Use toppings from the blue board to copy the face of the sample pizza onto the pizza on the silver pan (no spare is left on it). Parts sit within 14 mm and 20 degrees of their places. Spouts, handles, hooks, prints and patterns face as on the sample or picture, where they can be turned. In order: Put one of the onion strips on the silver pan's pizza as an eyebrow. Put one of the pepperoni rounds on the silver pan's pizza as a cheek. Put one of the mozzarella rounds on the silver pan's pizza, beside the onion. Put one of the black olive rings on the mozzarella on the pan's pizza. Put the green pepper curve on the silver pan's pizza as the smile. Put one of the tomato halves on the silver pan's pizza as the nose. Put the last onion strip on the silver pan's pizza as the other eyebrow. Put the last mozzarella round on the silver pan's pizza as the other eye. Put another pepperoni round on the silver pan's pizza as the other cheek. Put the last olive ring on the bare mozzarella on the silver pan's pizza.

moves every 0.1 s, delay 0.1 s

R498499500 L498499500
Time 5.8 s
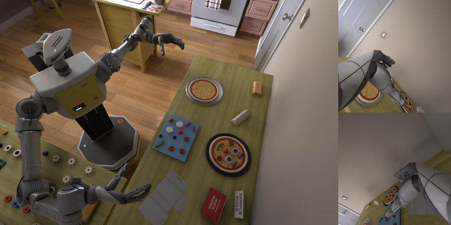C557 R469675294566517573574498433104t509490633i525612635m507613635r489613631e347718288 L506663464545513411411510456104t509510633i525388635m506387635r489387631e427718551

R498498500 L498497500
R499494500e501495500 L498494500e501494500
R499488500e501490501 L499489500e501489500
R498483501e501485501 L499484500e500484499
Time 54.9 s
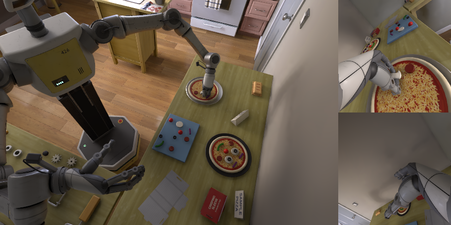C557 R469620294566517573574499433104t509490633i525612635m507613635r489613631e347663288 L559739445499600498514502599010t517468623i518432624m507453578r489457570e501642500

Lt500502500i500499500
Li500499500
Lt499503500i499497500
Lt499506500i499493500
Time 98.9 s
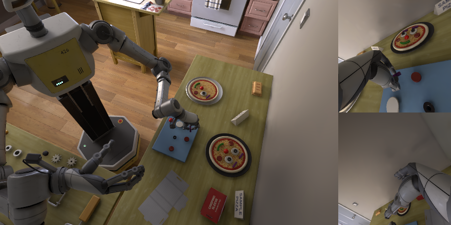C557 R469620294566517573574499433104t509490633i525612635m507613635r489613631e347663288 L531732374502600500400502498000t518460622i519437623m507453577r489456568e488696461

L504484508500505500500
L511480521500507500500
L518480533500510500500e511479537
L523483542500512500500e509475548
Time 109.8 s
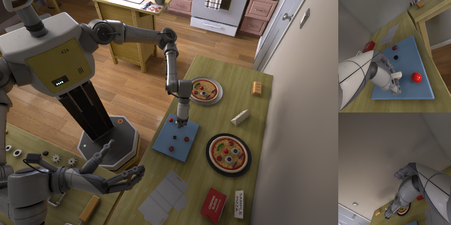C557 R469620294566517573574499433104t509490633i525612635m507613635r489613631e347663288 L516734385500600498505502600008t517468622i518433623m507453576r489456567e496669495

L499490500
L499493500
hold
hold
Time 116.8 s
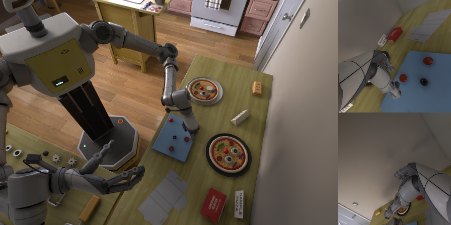C557 R469620294566517573574499433104t509490633i525612635m507613635r489613631e347663288 L526729362501600498448502585021t515476623i517423624m507453580r489456571e497682472

L497508498
L499502500
hold
hold
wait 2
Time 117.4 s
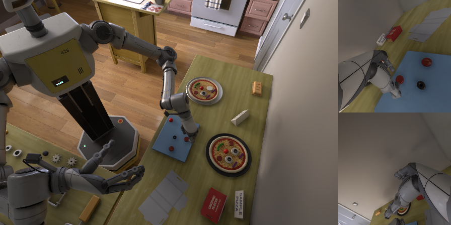C557 R469620294566517573574499433104t509490633i525612635m507613635r489613631e347663288 L526732361501600498447502585021t515476623i517423624m507453580r489456571e496684471

L500499501
hold
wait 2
L499503501
L499508501
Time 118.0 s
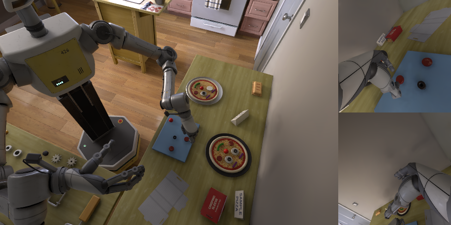C557 R469620294566517573574499433104t509490633i525612635m507613635r489613631e347663288 L526732361501600498447502585021t515476623i517423624m507453580r489456571e496684471

L499511501
L499511501
L499511501
L498509500
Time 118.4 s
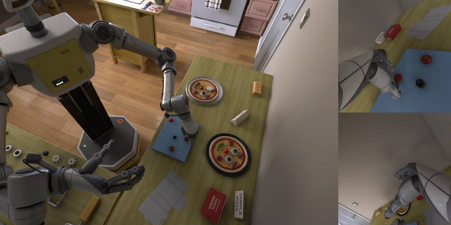C557 R469620294566517573574499433104t509490633i525612635m507613635r489613631e347663288 L526737361501600498447502585021t515476623i517423624m507453580r489456571e494686471

L498506500
L499503501
hold
Lt500501500
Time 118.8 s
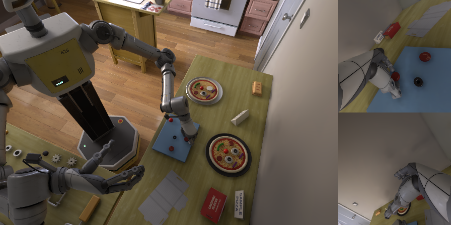C557 R469620294566517573574498433104t509490633i525612635m507613635r489613631e347663288 L526739361501600498447502585021t515475622i517423624m507453580r489456571e494687471

Lt500498500i500502500
Lt501495500i501505500
Li501505500
Lt500499500i500502500
Lt500496499i500504499m500500499r500500499
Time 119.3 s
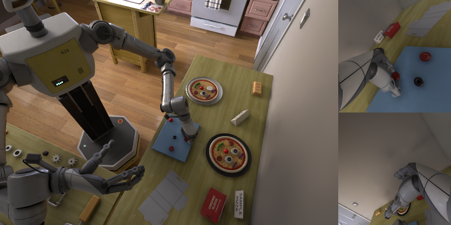C557 R469620294566517573574499433104t509490633i525612635m507613635r489613631e347663288 L526739361501600498447502585015t516471622i518427624m507453580r489456571e494687471

Lt500493499i501507498m500500496r500500497
Lt500492498i501508497
L499500500t500493499i501507498m500500496r500500497
Lt500497499i501504499m500500497r500500497
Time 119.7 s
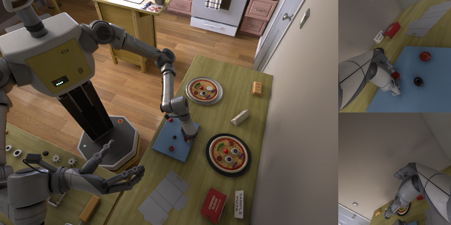C557 R469620294566517573574499433104t509490633i525612635m507613635r489613631e347663288 L526739361501600498447502585011t517469622i518430622m507453576r489456568e494687471

Lt500499500i500501500m500500497r500500497
Lm500499498r500499497
Li500501500m500499500r500499499
L499499501t500499500i500501500m500500502r500500501
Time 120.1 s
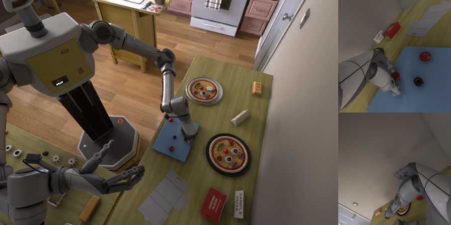C557 R469620294566517573574499433104t509490633i525612635m507613635r489613631e347663288 L526739361501600498447502585012t516469622i518429623m507453573r489455565e494687471

L499497501r500501502
L499496500i500501500m500500502r500501502
L499495500r500500502
L499493500m500500501
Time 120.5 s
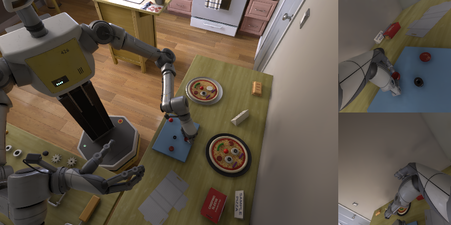C557 R469620294566517573574499433104t509490633i525612635m507613635r489613631e347663288 L526738361501600498447502585012t516469622i518429623m507453576r489456567e494687471

L499491501m500500501
L499489501
L499488500
L499489500
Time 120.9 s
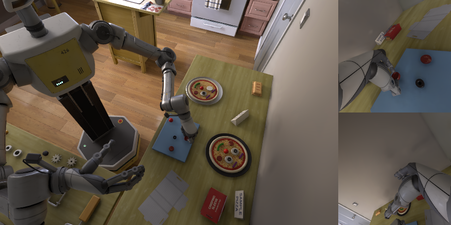C557 R469620294566517573574499433104t509490633i525612635m507613635r489613631e347663288 L526734361501600498447502585012t516469622i518429623m507453576r489456568e495685471

L499490501e505493498
hold
L499497500
hold
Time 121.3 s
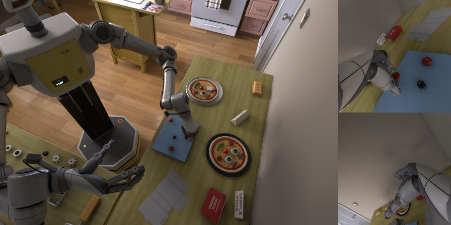C557 R469620294566517573574499433104t509490633i525612635m507613635r489613631e347663288 L526732361501600498447502585012t516469622i518429623m507453576r489456568e496683471

hold
L500491504500499500500
L502483509500498500500
L507480522500496499500
L512480536500494500500
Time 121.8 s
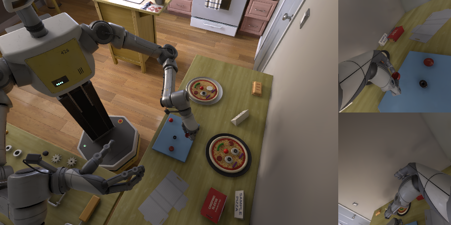C557 R469620294566517573574499433104t509490633i525612635m507613635r489613631e347663288 L528727365502600498444503583012t516469622i518429623m507453576r489456568e497680475

L516484547500494500500
L518488552500494500500
L518493554500493500500
L519496554501493500500
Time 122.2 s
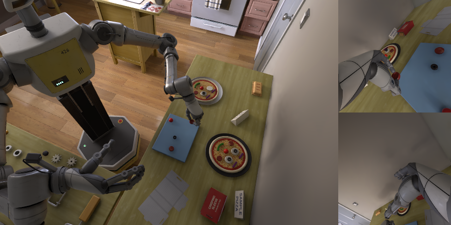C557 R469620294566517573574498433104t509490633i525612635m507613635r489613631e347663288 L536722386502600497436503577012t516469622i518429623m507453576r489456568e495672494

L518498553501493500500m500500501
L518498553500493500500
L518499554500493500500e490473532
L518499554501493500500
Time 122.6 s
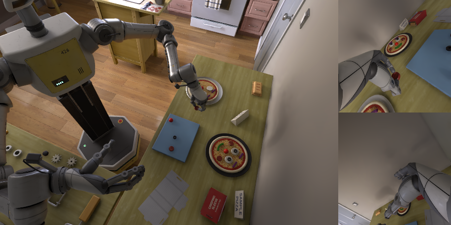C557 R469620294566517573574499433104t509490633i525612635m507613635r489613631e347663288 L544721409502600498429503570012t516469622i518429623m507453577r489456568e491661510

L518499554501493500500
L518499554500493500500
L518499553500493500500
L518500553501493500500
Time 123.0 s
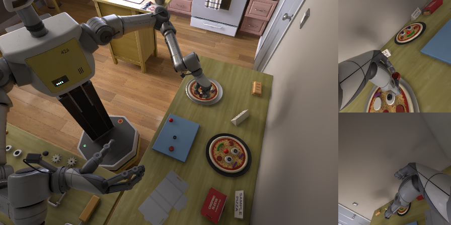C557 R469620294566517573574499433104t509490633i525612635m507613635r489613631e347663288 L553721432501600498422502563012t516469622i518429623m507453577r489456568e485649522

L519502554501492500500
L518504553501493500500
L517508552500493499500
L517512550500493499500
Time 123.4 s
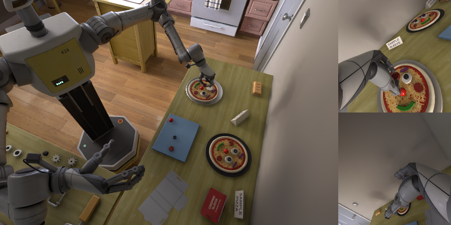C557 R469620294566517573574499433104t509490633i525612635m507613635r489613631e347663288 L562724455502600498416502554012t516469622i518429623m507453577r489456568e480641528

L513520542501493500500
L510524531501495500500
L505525516500497499500
L500522505500498499500
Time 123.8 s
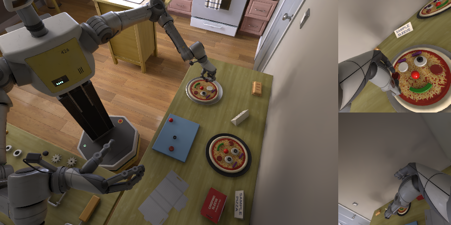C557 R469620294566517573574499433104t509490633i525612635m507613635r489613631e347663288 L567733469502600498412502548012t516469622i518429623m507453577r489456568e478647529

L498516500
L498509500
L498504500t500499500
Lt500501500i500499500
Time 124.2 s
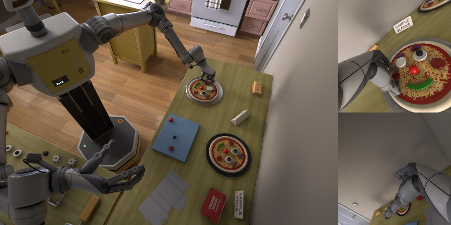C557 R469620294566517573574499433104t509490633i525612635m507613635r489613631e347663288 L567739469502600499412502547012t516469622i518429623m507453577r489456568e477653529

hold
Lt500502500i500499500
Li500498500
Lt499503500i499497500
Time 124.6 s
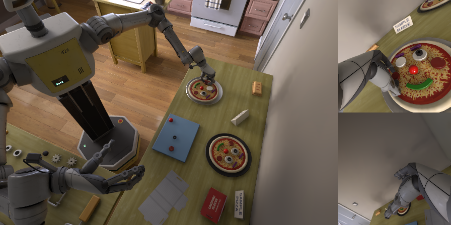C557 R469620294566517573574499433104t509490633i525612635m507613635r489613631e347663288 L567739469502600499412502547014t516471622i518428623m507453577r489456568e477653529

Lt499504500i499495500m500500501r500500501
Lt499504500m500500502r500500502
Lm500500502r500501502
Lr500501502
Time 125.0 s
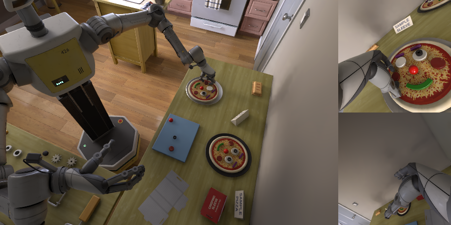C557 R469620294566517573574499433104t509490633i525612635m507613635r489613631e347663288 L567739469502600499412502547021t515475622i517423623m507453579r489457571e477653529

Lm500500501
Lr500500501
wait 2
L499491500
L498482499t500499500i500502500
L494471492500503500500i500501500
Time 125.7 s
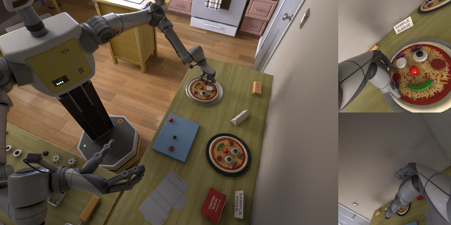C557 R469620294566517573574499433104t509490633i525612635m507613635r489613631e347663288 L567736469502600499412502547021t515475622i517423623m507453580r489457571e478650529

L489465483500507500500t500493499i501507498m500500499r500500499
L482470470501509500500t500499500i500501500m500500501r500500501
L476479459500510500500t500498500i500502500m500500501r500500501
L473487453500511500500t500492498i501508498m500500498r500500498
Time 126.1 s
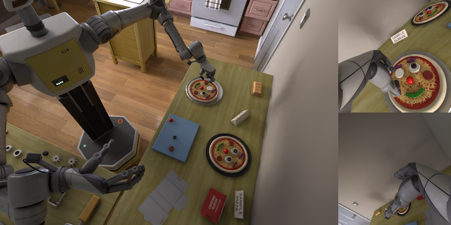C557 R469620294566517573574499433104t509490633i525612635m507613635r489613631e347663288 L560724457502600499418502557016t516472622i517426623m507453580r489457572e479640529

L473492451500511500500t500500501i500500501m499500500r500500499
L472495451500511501500
L472496451499511501500t499504501m500500501r500500501
L472497451499512500500r500500501
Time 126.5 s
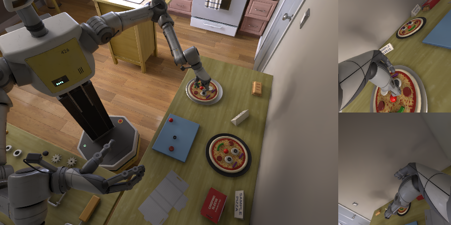C557 R469620294566517573574499433104t509490633i525612635m507613635r489613631e347663288 L548722436502600499428502570015t516472622i518427624m506453580r489457571e483644525

L472498451499512500500
L472498451500511500500
L472498451500511500500
L472498451499511500500
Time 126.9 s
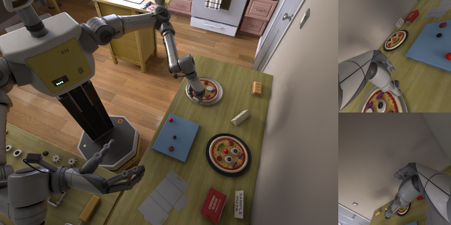C557 R469620294566517573574499433104t509490633i525612635m507613635r489613631e347663288 L537722414502600499441502581016t516472622i518426624m507453580r489457571e488654516

L472499451499511501500
L472499451499511501500
L473499451500511500500
L473501451500511500500
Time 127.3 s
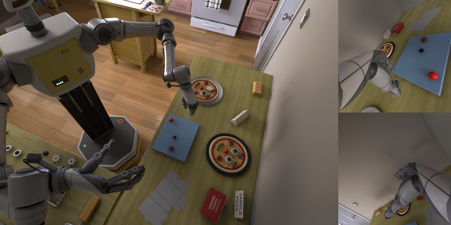C557 R469620294566517573574499433104t509490633i525612635m507613635r489613631e347663288 L525722393501600499455502589016t516472622i518426624m507453580r489457571e494664503

L472502451499511500500
L473505453499511500500
L474507456499510500500
L478511462499509500500
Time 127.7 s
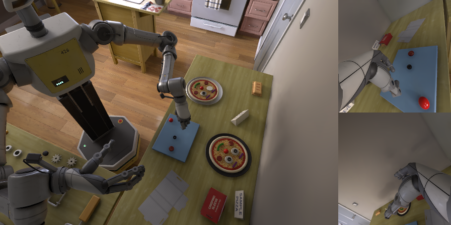C557 R469620294566517573574499433104t509490633i525612635m507613635r489613631e347663288 L514725373501600498470502595016t516472622i518426624m507453580r489457571e497674486

L483513470500508500500
L489514482500506500500
L493514492499503500500
L497508497499502500500
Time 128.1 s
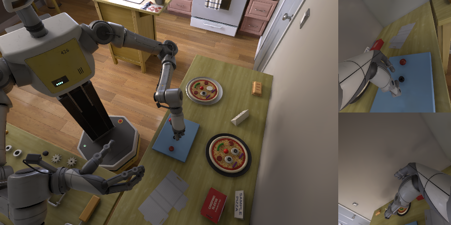C557 R469620294566517573574499433104t509490633i525612635m507613635r489613631e347663288 L509731364500600498478502598016t516472622i518426624m507453580r489457571e497680478

L499502500
hold
hold
L499503501
L500508501
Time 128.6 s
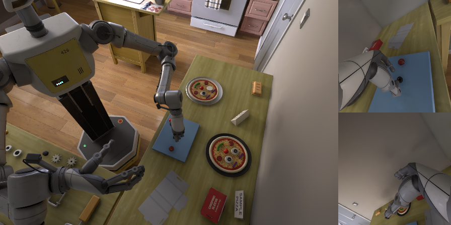C557 R469620294566517573574499433104t509490633i525612635m507613635r489613631e347663288 L509732363500600498479502598016t516472622i518426624m507453580r489457571e496680478

L500511501
L499511501
L498510501
L498508500
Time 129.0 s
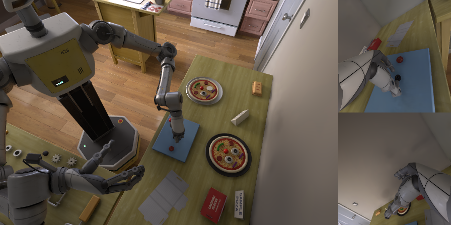C557 R469620294566517573574499433104t509490633i525612635m507613635r489613631e347663288 L509737364500600498479502598016t516472622i518426624m507453580r489457571e495683478

L499505500
L500503500
hold
L499500501
